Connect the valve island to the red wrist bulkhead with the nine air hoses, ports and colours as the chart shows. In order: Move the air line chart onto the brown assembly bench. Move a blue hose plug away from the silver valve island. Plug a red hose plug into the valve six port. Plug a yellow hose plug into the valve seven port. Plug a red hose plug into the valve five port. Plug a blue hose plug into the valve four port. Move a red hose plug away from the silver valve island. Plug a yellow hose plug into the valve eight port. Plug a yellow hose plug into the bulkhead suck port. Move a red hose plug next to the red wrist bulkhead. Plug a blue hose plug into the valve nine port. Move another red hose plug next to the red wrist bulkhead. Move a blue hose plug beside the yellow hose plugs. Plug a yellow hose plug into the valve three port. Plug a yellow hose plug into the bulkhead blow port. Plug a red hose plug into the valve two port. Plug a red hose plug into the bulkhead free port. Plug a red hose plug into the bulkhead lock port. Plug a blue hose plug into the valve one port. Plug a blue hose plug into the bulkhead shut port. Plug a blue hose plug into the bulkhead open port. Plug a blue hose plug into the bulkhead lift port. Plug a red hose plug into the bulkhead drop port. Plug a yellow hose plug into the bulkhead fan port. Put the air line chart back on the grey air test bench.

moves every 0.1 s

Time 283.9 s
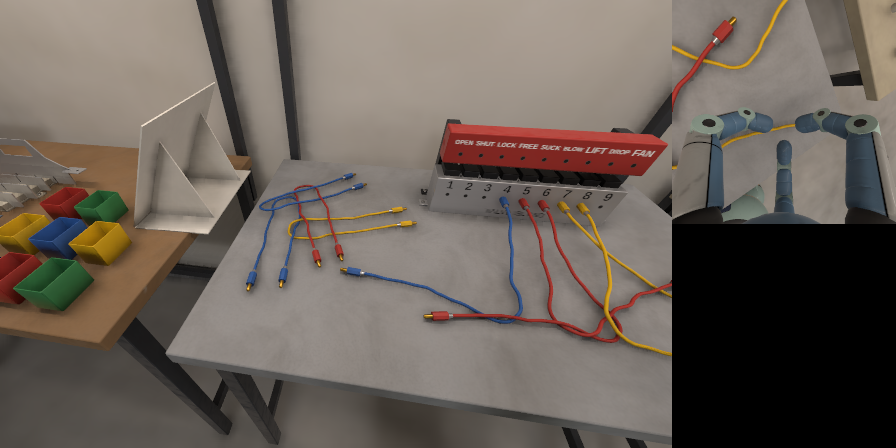C542 R663591294541591507541488410028t500478633i519511633m481511632e566519244

R509504473492520488500
R511510473493519488500
R513516475493517488500
R511521484494512491500
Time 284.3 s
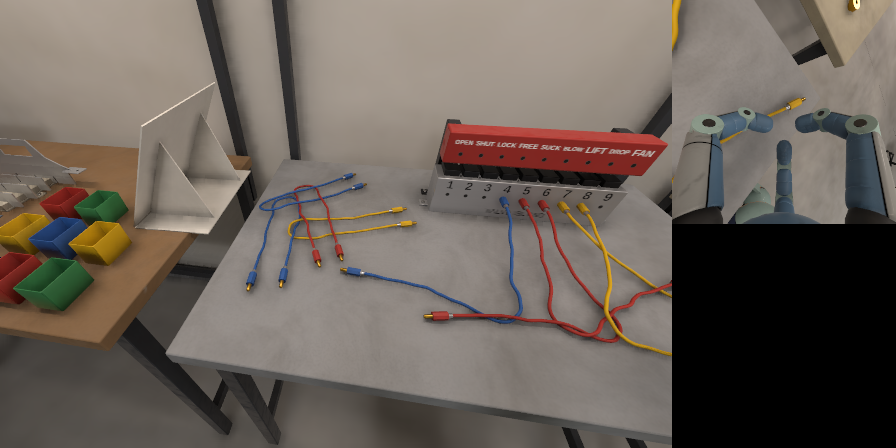C542 R669596281556581481508472404028t500478633i519511633m481511632e565519244

R508523494495507494500
R504516499497504497500
hold
hold
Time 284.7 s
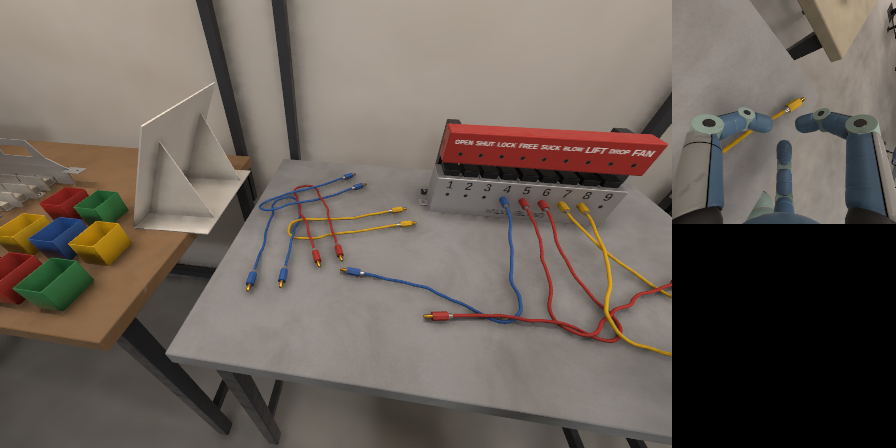C542 R670601280558578476502469405028t500478633i519511633m481511632e568521247

hold
R500501500
hold
hold
hold
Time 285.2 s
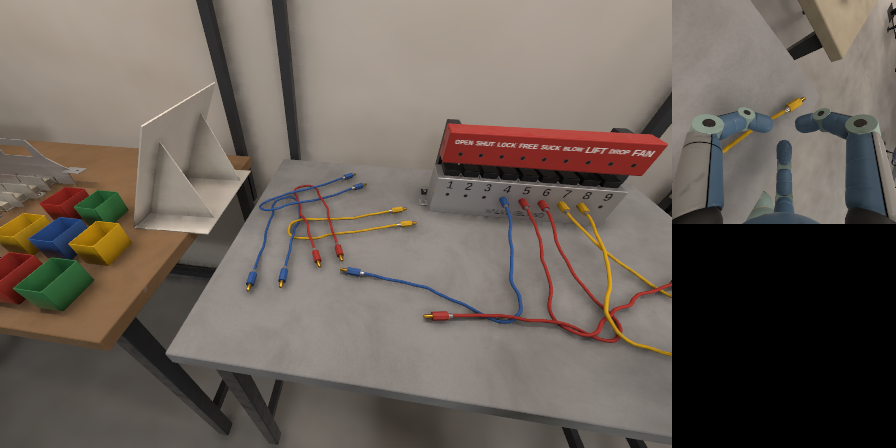C542 R670601280558578476502469405028t500478633i519511633m481511632e568521247

R507503495499502500500
R514507490499505500500
R518510487500507500500
R519511486500508500500
